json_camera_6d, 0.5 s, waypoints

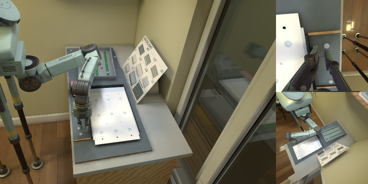R -275 173 1088, -13 77 62, -97 2 -23, 13. Base. Camera 913, 13 -77 -63
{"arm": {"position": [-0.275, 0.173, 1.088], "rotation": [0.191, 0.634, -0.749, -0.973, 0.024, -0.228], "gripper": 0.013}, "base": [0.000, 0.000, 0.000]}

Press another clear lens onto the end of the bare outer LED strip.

{"arm": {"position": [-0.305, 0.035, 1.234], "rotation": [0.190, 0.641, -0.744, -0.973, 0.019, -0.232], "gripper": 0.007}, "base": [0.000, 0.000, 0.000]}
